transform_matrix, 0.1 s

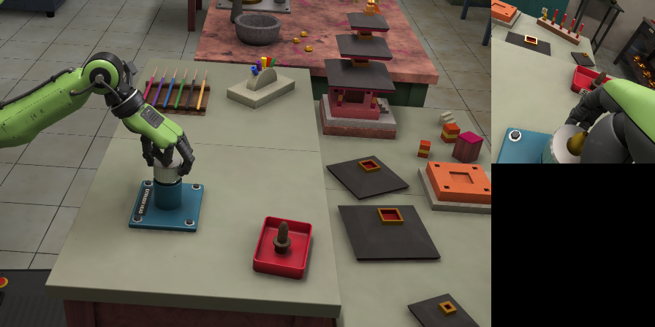R 469 -215 109, 6 14 -99, 90 -43 0, 52, tips 11 14 124, 25 79 126, 7 81 125, -10 42 56. Base. Camera 518 -1207 749, 9 84 -54, 100 -7 6
matrix: 0.429 0.901 0.062 0.469 0.891 -0.433 0.139 -0.215 0.152 -0.005 -0.988 0.109; gripper: 0.052; thumb: 0.011 0.014 0.124; index: 0.025 0.079 0.126; middle: 0.007 0.081 0.125; ring: -0.010 0.042 0.056
base: 0.000 0.000 0.000

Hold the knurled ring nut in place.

matrix: 0.434 0.899 0.061 0.468 0.888 -0.438 0.138 -0.216 0.151 -0.006 -0.988 0.111; gripper: 0.059; thumb: 0.011 0.008 0.124; index: 0.024 0.085 0.126; middle: 0.007 0.087 0.125; ring: -0.010 0.042 0.057
